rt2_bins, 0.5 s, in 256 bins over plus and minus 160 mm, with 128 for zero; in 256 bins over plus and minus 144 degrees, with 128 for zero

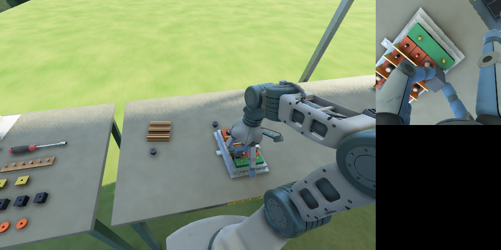R 369 -134 105, 2 0 -100, 1 100 0, 24, tips 0 -20 157, 109 0 151, 0 22 157, -97 0 156. Base. Camera 19 147 651, 69 -14 -71, -20 -98 0

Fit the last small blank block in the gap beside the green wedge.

0 128 128 118 128 128 128 241 128 128 128 128 128 128 128 128 128 128 128 128 128 128 128
